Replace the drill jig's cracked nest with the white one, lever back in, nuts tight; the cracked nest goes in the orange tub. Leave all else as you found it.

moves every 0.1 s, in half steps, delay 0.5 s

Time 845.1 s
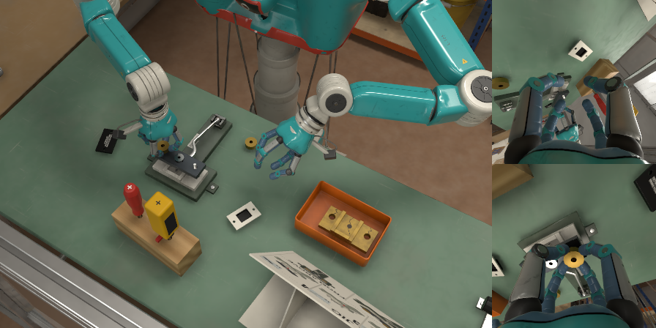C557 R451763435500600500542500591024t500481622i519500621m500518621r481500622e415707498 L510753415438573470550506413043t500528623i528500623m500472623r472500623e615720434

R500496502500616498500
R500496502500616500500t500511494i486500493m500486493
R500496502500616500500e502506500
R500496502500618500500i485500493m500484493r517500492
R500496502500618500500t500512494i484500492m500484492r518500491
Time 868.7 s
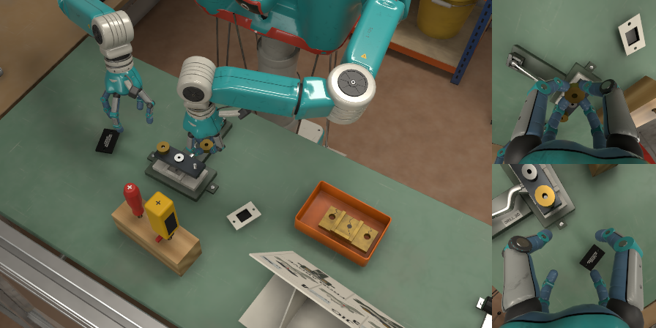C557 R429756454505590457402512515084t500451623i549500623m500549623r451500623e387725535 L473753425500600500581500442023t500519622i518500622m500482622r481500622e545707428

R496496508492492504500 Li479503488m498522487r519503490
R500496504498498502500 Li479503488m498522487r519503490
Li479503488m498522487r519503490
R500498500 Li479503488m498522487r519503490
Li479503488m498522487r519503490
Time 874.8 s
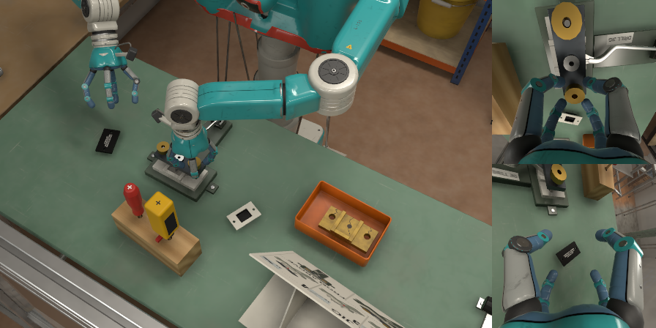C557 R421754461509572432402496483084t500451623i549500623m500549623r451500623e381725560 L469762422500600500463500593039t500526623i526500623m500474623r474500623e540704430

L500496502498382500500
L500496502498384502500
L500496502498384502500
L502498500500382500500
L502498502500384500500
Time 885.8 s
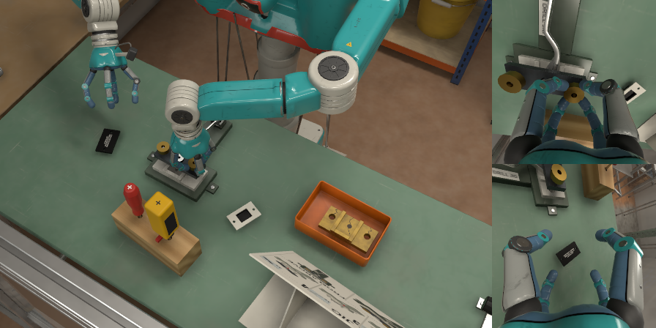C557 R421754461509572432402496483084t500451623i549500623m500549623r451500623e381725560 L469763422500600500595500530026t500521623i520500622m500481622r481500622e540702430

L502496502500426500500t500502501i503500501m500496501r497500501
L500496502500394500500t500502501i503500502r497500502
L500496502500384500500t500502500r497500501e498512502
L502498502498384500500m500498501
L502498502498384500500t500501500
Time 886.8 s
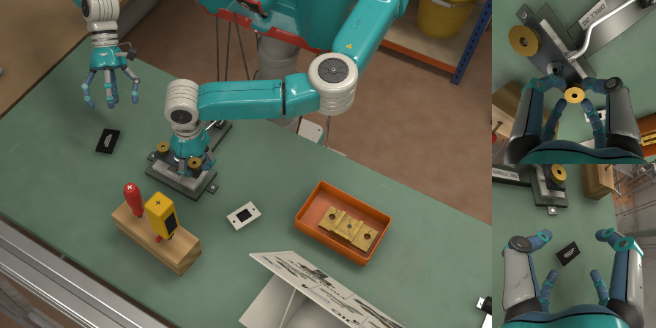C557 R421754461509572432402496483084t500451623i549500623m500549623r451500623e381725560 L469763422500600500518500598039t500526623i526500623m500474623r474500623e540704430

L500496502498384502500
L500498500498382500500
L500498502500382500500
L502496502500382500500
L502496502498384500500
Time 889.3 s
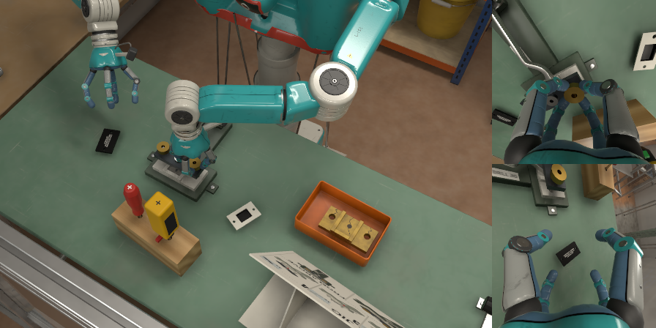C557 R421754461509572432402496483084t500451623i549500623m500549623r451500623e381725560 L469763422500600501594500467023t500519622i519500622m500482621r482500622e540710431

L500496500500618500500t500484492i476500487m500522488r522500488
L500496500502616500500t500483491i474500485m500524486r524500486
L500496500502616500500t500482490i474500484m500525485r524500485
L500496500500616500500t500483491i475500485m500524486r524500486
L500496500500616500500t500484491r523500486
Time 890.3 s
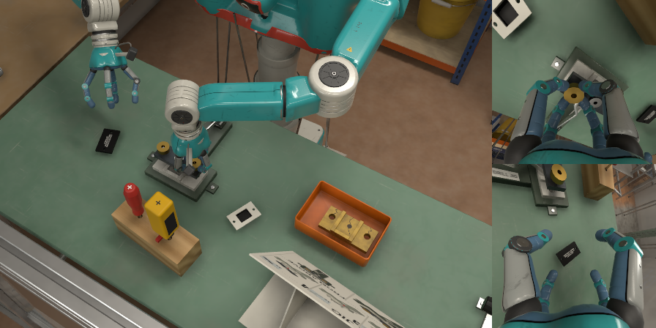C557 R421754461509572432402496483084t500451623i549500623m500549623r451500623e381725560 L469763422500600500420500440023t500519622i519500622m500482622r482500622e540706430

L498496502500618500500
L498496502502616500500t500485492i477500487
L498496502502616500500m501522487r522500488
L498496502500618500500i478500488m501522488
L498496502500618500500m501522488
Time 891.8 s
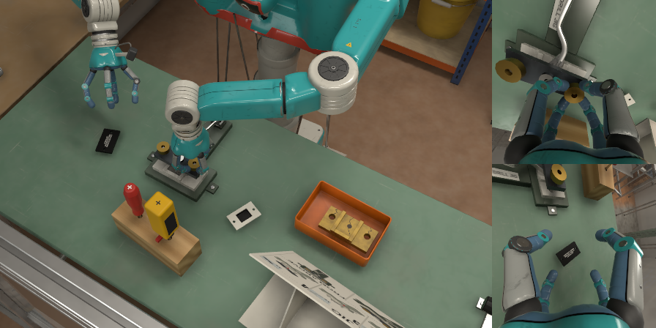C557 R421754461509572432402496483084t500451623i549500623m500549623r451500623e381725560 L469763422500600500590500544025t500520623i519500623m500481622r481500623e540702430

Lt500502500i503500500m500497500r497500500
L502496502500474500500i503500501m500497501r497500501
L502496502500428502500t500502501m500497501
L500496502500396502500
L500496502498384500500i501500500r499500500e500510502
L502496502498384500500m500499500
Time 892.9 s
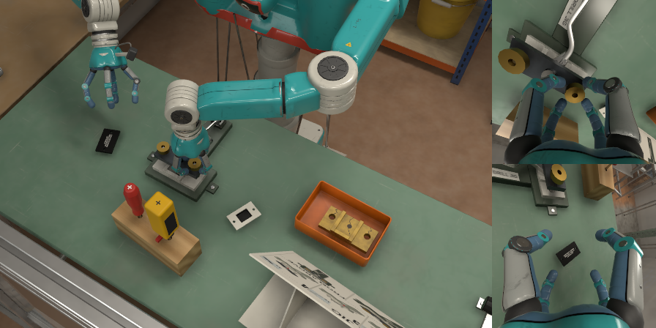C557 R421754461509572432402496483084t500451623i549500623m500549623r451500623e381725560 L469763422500600500550500587039t500526623i526500623m500474623r474500623e540704430

L502498500498384502500
L502498500500384500500
L500496502500386500500
L500496502498386500500
L502498502498384500500
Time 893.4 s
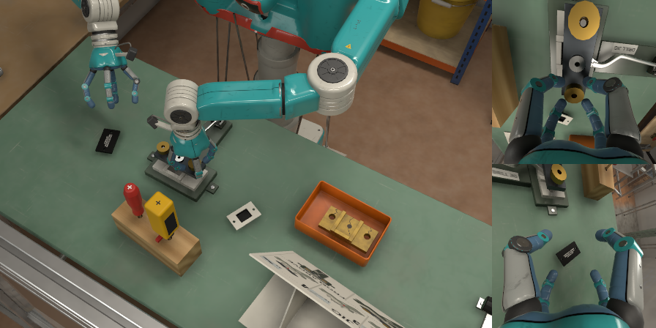C557 R421754461509572432402496483084t500451623i549500623m500549623r451500623e381725560 L469763422500600500446500584039t500526623i526500623m500474623r474500623e540704430

L502498502498384500500
L500496502498386500500e502510502
L500496502498386502500
L500498502500384502500
L502498500500384500500
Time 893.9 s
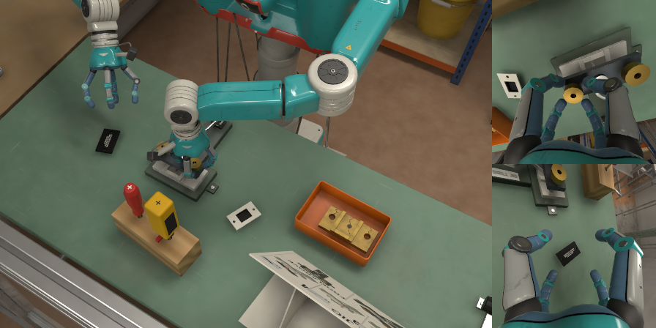C557 R421754461509572432402496483084t500451623i549500623m500549623r451500623e381725560 L469763422500600500400500491039t500526623i526500623m500474623r474500623e540705430

L502498500500384500500
L500498502498386500500
L500498502498386500500t500494500i495500500m500504500r505500500
L500498502500384500500
L500498502500410500500t500494500i495500500m500504500r505500500
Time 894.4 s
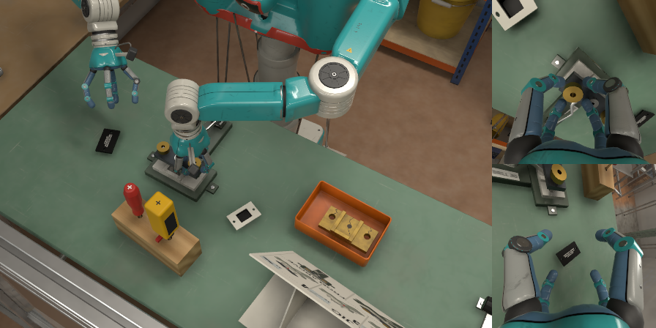C557 R421754461509572432402496483084t500451623i549500623m500549623r451500623e381725560 L469763422500600500462500407039t500526623i526500623m500474623r474500623e540707430

L500496502500458500500i496500500m500505500r504500500
L502496502500490500500t500495497i493500497m500506497r507500497
Lt500488494i484500492m500515493r515500492
L500496502500528500500t500487493i482500491m500516492r517500491
L500496502500574500500t500483491i477500487m500521488r521500488
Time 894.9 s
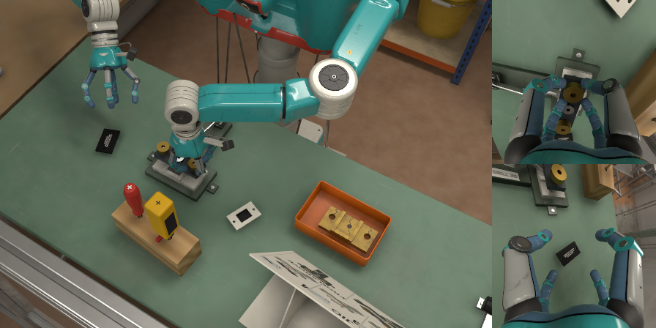C557 R421754461509572432402496483084t500451623i549500623m500549623r451500623e381725560 L469763422500600500563500422031t500521623i523500623m500477623r477500623e540709431

L500496502500606500500t500480489i473500484m500525485r525500485e500500500
L500494502500616500500t500479488i471500481m500527483r527500483
L500494502500618500500
L500496502502620500500
L500494502502620500500
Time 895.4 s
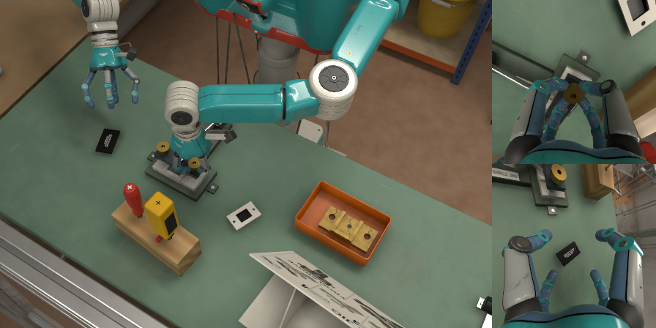C557 R421754461509572432402496483084t500451623i549500623m500549623r451500623e381725560 L469764422501600500558500419024t500519622i520500622m500481621r482500621e540708430

L500494502500618500500t500478486i470500479m500528481r528500481
L500496500500618500500t500480488i471500481m500527483r526500483
L500494500502618500500t500479487i470500480m500529481r528500481
L500494500502616500500
L500496500500618500500t500476485i466500476m500532477r531500477
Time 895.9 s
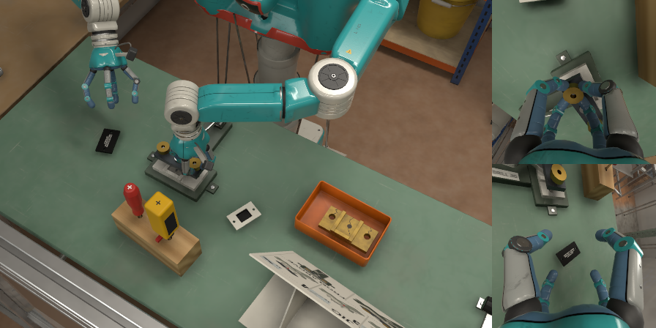C557 R421754461509572432402496483084t500451623i549500623m500549623r451500623e381725560 L469764422501600500454501411023t500518622i519500622m500482621r483500621e540707430

L500494500500618500500t500474482i464500472m500535473r534500473
L500494500502618500500t500473481i463500470m500536471r536500471
L500496500502618500500
L500494500500618500500
L500494500500608500500
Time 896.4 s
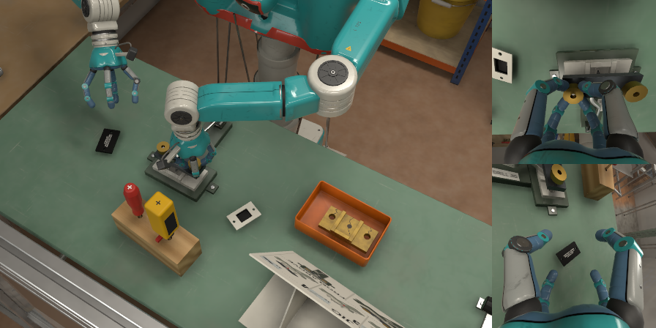C557 R421754461509572432402496483084t500451623i549500623m500549623r451500623e381725560 L469764422500600500400500502023t500518622i519500622m500481621r483500621e540705430

L498494500500590500500
L498494500500580500500
L498494500500576500500
L498494500500576500500
L496494500500576500500
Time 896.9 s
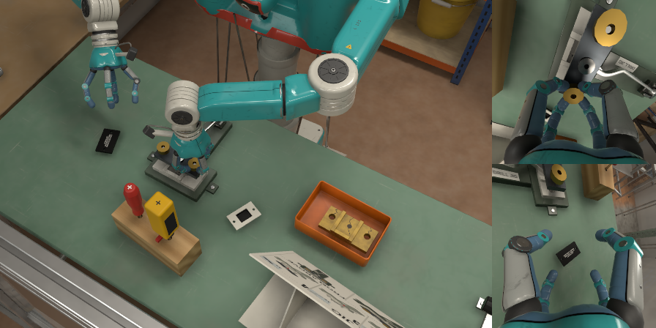C557 R421754461509572432402496483084t500451623i549500623m500549623r451500623e381725560 L469764422500600500457500590022t500517622i519500622m500482621r483500621e540704430

L498496500500576500500
L498496500502576500500
L498496500502576500500
L498496500500578500500
L498496498498578500500i465499472m500538470r537499470
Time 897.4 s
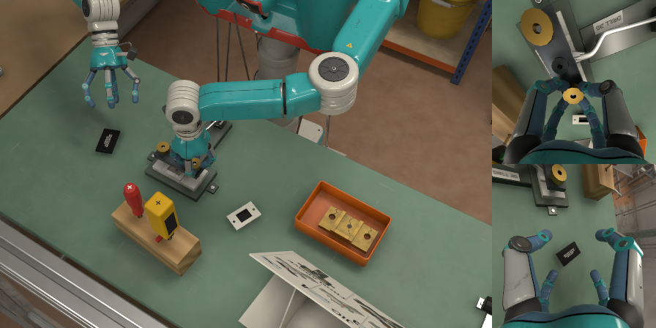C557 R421754461509572432402496483084t500451623i549500623m500549623r451500623e381726560 L469764422500600500528500596022t500517621i518500621m500482621r482500621e540703430

L498496496500576500500t500476483i466499473m500539469r539499467
L500496498500560500500t500474482i466499473m499537470r539499467
L500496500500532500500
Li467499473m499537470r539499468
Li467499474m499538469r539499468
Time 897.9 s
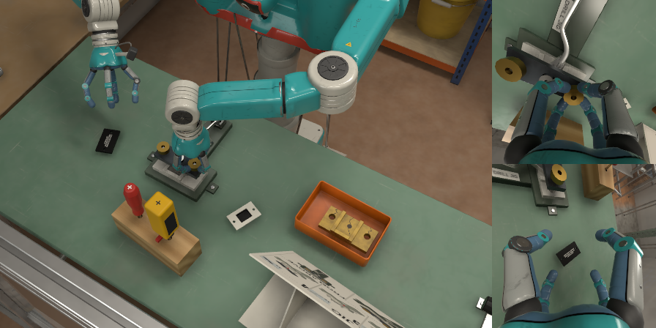C557 R422754461509572431402496483084t500451623i549500623m500549623r451500623e381726560 L469764422500600500582500557022t500516621i516500621m500481621r481500622e540702430

Li468499474m499538469r539499468
Lt500487492i481499489m499523487r523499487
Lt500501500i499500500m500501500r501500500
Lt500501500i501500500m500499500r499500500
Lt500502500i502500500m500498500r498500500
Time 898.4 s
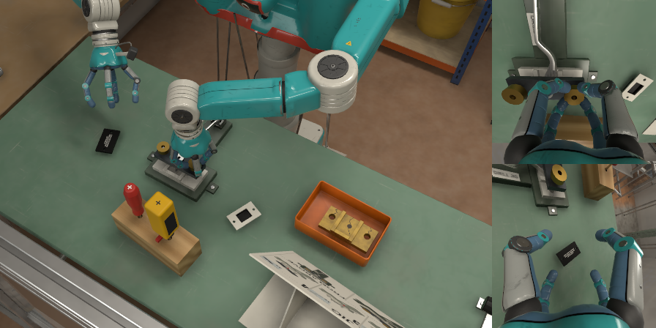C557 R422754461509572431402496483084t500451623i549500623m500549623r451500623e381726560 L469764423501600500596499527022t500516621i516500620m500480621r480500622e540702430

Lt500502500i502500500m500497500r498500500
Lt500505500i506500500m500494500r495500500
Lt500507500i508500501m500495501
Lt500507501i509500501m500496501
Lt500504501i505500501
Lm500498501
L502494502
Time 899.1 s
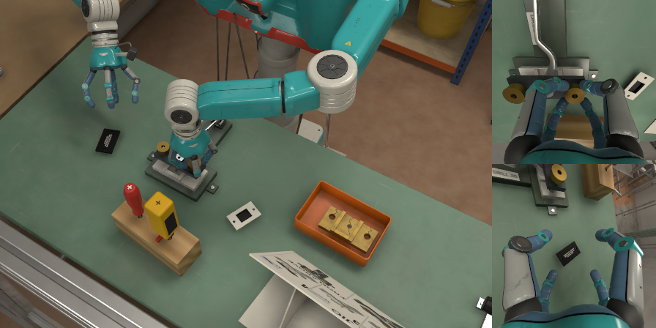C557 R421754461509572432402496483084t500451623i549500623m500549623r451500623e381726560 L469763422500600500597500525030t500521622i520500622m500477622r476500623e540702430

L502484502
L502470500
L506456498
L522458490498498504500t500508500i509500500m500491499r491500500
L544474476496494508500t500517500i517500500m500483499r482500500e558494474
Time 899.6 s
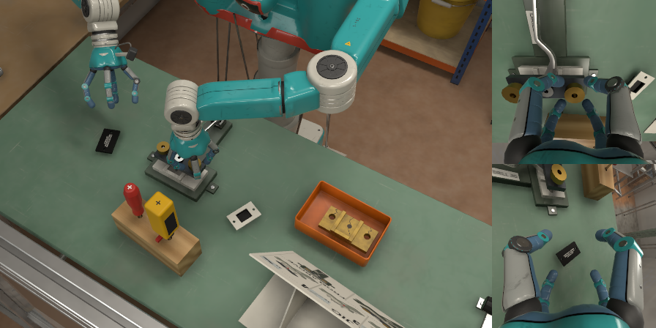C557 R421754461509572432402496483084t500451623i549500623m500549623r451500623e381726560 L469763422500600500597500526042t500528623i528500623m500472623r472500623e540702430

L560492464492488516500t500519500i520500500m500480500r480500500e588508468
L568502460488482528500i514500500m500486500
L570502462486476538500
L572502462486470546500
L568500464488468550500
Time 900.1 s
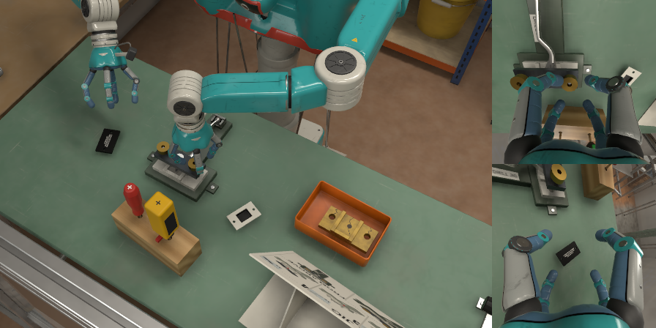C557 R421754461509572431402496483084t500451623i549500623m500549623r451500623e381726560 L473755419497600498596503528058t500536623i535500623m500465623r465500623e547698426

L562496470488470552500
L554492476490474552500
L544490482494478548500
L534492488496484536500
L522494492498490524500
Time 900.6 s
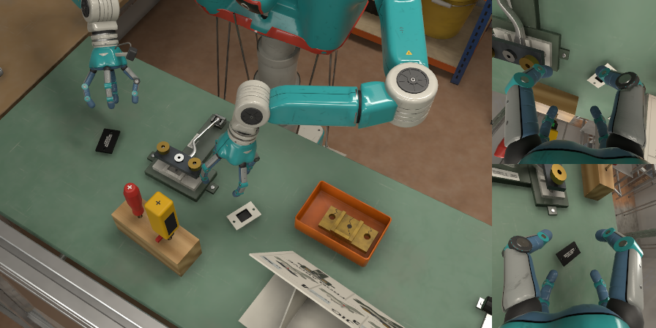C557 R421754461509572432402496483084t500451623i549500623m500549623r451500623e381725560 L492756407464592482579540547084t500549623i549500623m500451623r451500623e582702421

L512494496500494514500
hold
hold
hold
hold
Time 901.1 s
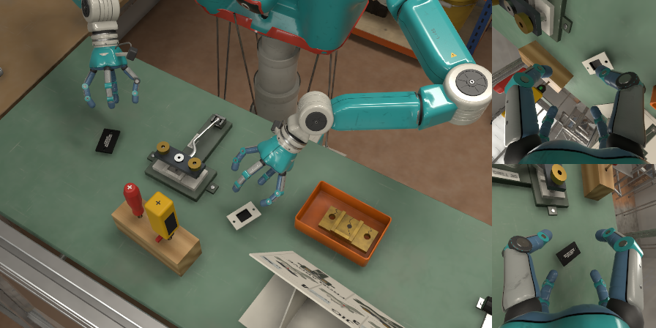C557 R421754461509572432402496483084t500451623i549500623m500549623r451500623e381725560 L502754402438571468548568555084t500549623i549500623m500451623r451500623e606708427

hold
hold
hold
hold
hold
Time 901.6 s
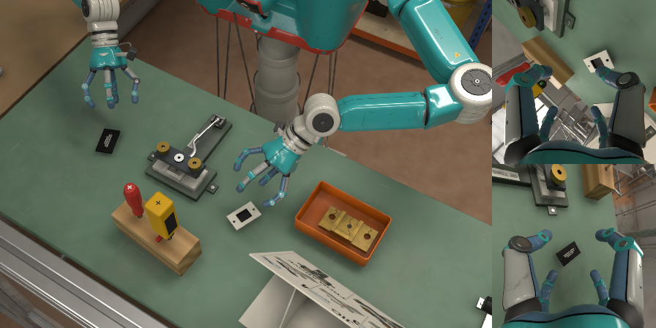C557 R421754461509572432402496483084t500451623i549500623m500549623r451500623e381725560 L502753402436570467546569556084t500549623i549500623m500451623r451500623e608709428

hold
hold
hold
hold
hold
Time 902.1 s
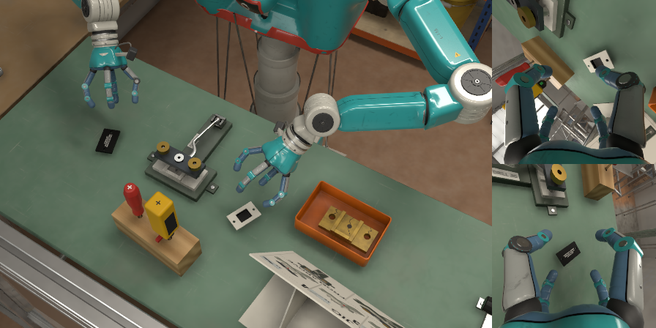C557 R421754461509572432402496483084t500451623i549500623m500549623r451500623e381725560 L502753402436570467546569556084t500549623i549500623m500451623r451500623e608709428

done
